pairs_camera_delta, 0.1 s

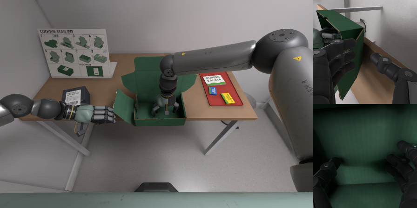R 47 39 716, -1 58 81, -100 2 -3, 80, tips 0 -52 144, 23 60 146, 0 46 146, -23 45 146. L -216 72 610, 77 23 60, -62 49 61, 25, tips 0 19 142, 23 -23 145, 0 -24 145, -23 -23 145. Base. Head 0 52. Camera 1408, 0 -61 -79

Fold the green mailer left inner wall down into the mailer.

R: position x=+2 y=+9 z=+9 rotation rx=-0.1 ry=+0.7 rz=-0.2 grip=-21 thumb thumb_x=+0 thumb_y=+19 thumb_z=+0 index index_x=+0 index_y=-15 index_z=+2 middle middle_x=+0 middle_y=-7 middle_z=+1 ring ring_x=+0 ring_y=-6 ring_z=+0 | L: position x=-24 y=+7 z=+20 rotation rx=-1.5 ry=-1.8 rz=+3.3 grip=-13 thumb thumb_x=+0 thumb_y=-7 thumb_z=-2 index index_x=+0 index_y=+7 index_z=-1 middle middle_x=+0 middle_y=+7 middle_z=-1 ring ring_x=+0 ring_y=+6 ring_z=-1 | base forward=+0 left=+0 turn_left=+0.0
